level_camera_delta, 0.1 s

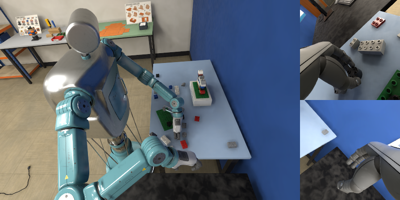R 66 637 250, 0 100 0, 100 0 9, 48, tips 15 15 125, 21 78 125, 4 78 125. L 72 903 564, 0 100 0, 2 0 100, 27, tips 15 -24 124, 21 -68 125, 4 -66 126. Base. Camera 926, -8 70 71, 99 11 0

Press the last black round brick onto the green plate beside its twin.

R500500500500500500501t500500500i500500500m500500500 L500501500500500500486t500493498i500504499m500503498 B500500500
